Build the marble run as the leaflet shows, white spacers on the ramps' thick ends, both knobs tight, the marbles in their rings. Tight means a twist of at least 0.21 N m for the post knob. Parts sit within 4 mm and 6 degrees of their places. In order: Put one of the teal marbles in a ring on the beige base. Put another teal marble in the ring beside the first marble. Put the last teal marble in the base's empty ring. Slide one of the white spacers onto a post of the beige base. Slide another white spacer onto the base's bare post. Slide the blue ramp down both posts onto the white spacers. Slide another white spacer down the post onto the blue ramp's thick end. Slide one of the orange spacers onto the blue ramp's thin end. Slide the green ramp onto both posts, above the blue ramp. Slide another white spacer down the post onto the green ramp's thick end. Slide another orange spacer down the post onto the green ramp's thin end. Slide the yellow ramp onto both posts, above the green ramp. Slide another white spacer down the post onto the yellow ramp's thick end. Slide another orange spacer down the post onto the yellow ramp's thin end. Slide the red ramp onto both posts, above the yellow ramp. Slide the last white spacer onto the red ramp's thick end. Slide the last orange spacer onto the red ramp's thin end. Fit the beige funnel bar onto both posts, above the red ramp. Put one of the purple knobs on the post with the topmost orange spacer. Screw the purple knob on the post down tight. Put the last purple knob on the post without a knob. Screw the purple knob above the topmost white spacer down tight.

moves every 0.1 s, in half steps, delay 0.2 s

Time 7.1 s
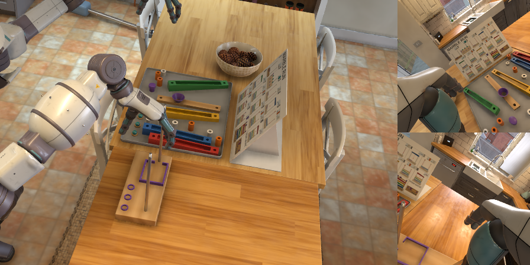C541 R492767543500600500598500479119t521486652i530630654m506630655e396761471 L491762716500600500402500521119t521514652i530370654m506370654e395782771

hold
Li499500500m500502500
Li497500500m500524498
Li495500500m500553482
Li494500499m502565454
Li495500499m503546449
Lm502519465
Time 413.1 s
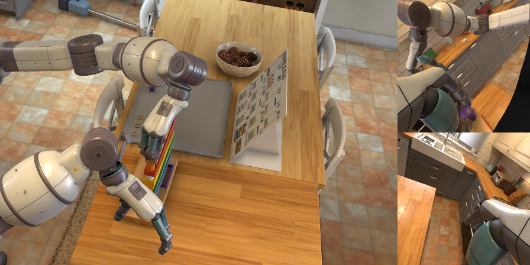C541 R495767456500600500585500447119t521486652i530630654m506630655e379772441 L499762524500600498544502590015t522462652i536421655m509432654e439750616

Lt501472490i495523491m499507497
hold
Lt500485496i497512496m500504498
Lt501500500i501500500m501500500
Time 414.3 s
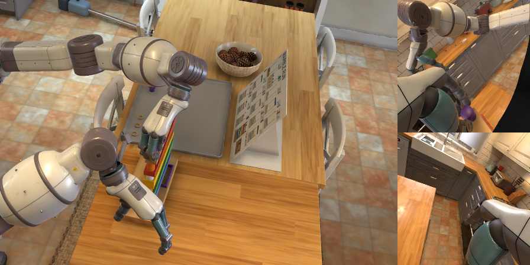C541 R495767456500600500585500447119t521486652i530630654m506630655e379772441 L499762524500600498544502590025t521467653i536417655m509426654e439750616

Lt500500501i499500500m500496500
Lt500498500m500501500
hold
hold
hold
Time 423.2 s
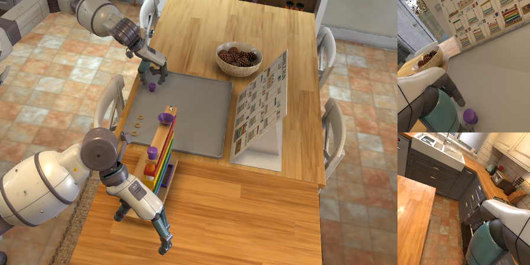C541 R495767456500600500585500447119t521486652i530630654m506630655e379772441 L492828694500600500403500476025t522474653i522411655m508446593e379780764

hold
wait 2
Lt500497500i500504500
Lt500495500i501505500
Li501505500
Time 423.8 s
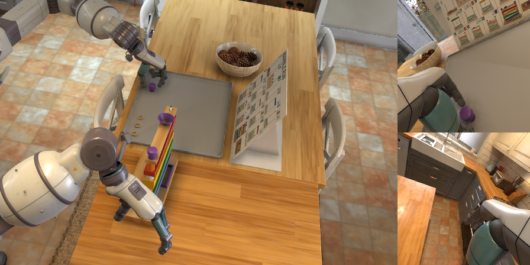C541 R495767456500600500585500447119t521486652i530630654m506630655e379772441 L492829694500600500403500476025t522474653i522411655m508446593e379781764

Lt500496500i501505500
Li500505500
Lt500497500i500505500
Lt500497500i500505500
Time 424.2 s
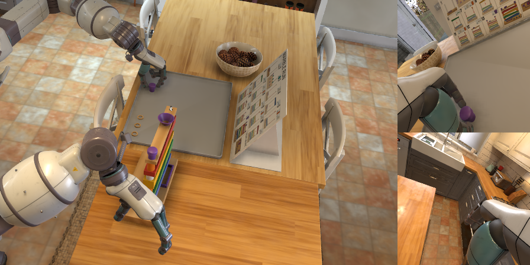C541 R495767456500600500585500447119t521486652i530630654m506630655e379772441 L492829694500600500403500476016t522468653i523418655m508446593e379781764

Lt500497500i500501500
Lt500498500i501503499m500500499
Lt500494499i501508498m500500497
Lt500490498i501512497m500501496
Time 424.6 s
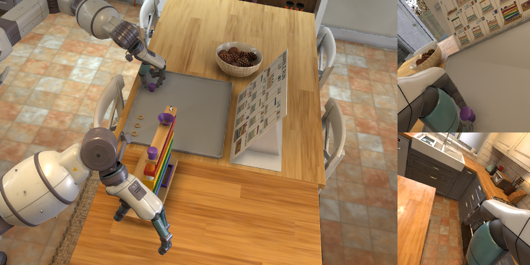C541 R495767456500600500585500447119t521486652i530630654m506630655e379772441 L492829694500600500403500476013t522467653i524421655m508446593e379781764

Li501511497m500500496
Lt501487497i502512497m500500496
Lm500500496
Lm500500496
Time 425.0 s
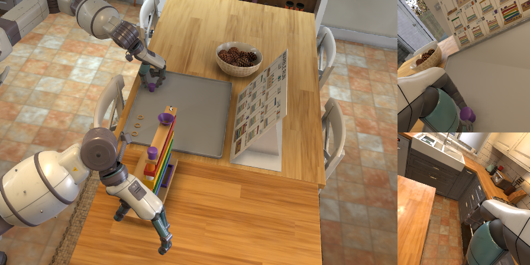C541 R495767456500600500585500447119t521486652i530630654m506630655e379772441 L492829694500600500403500476012t521466653i523422655m508446588e379781764

Lt501488497m500500496
hold
L500488500m500500496
L500466500e499482498
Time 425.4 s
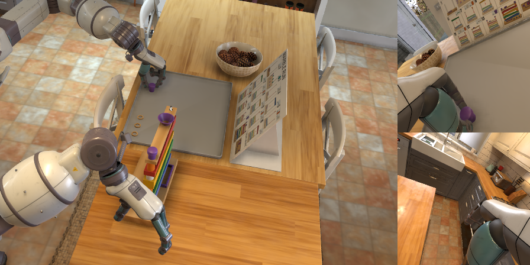C541 R495767456500600500585500447119t521486652i530630654m506630655e379772441 L492829694500600500403500476011t521466653i524422655m508446583e379781764

L502442491e509476493
L504428476498502501500m500499498e518472489
L508430454500506500500
L513434428500508500500
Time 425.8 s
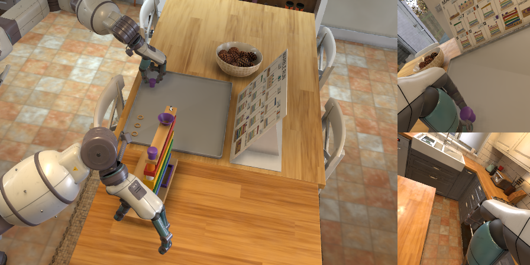C541 R495767456500600500585500447119t521486652i530630654m506630655e379772441 L492819692500600499403500476012t521466653i524422655m509445580e380777763

L513440409500510500500
L514442404501510502500
L514440404501510502500e565456452
L515440406500510500500e557450452
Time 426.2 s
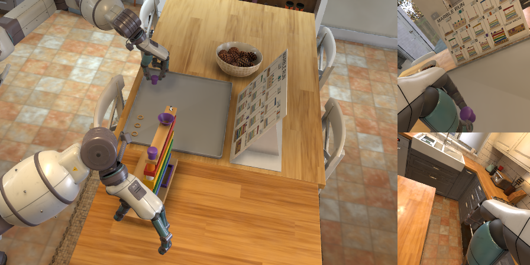C541 R495767456500600500585500447119t521486652i530630654m506630655e379772441 L495805673500600500401500483012t521466653i524422655m509445579e392770756

L512438405499510498500e556452449
L513440407500508500500e557456444
L515440406500510500500e556456440
L515442406500510500500e553458439
